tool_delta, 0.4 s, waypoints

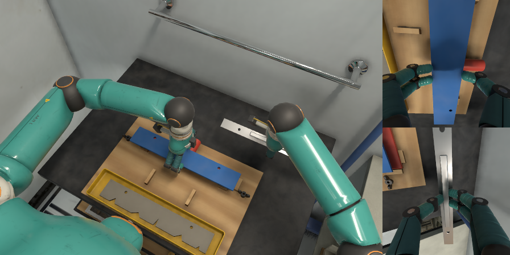R 232 770 442, 16 94 30, 44 -34 83, 6, tips 0 -12 145, 12 11 147, -12 11 146. L -28 846 439, 1 100 1, 47 -2 88, 49, tips 0 35 132, 12 -31 131, -12 -31 131. Base. Camera 916, 0 84 54, 100 0 0

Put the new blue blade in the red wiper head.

R500500499500500500494t500520490i500483492m500483492 L500498507500500500486t500484493i500512496m500512496
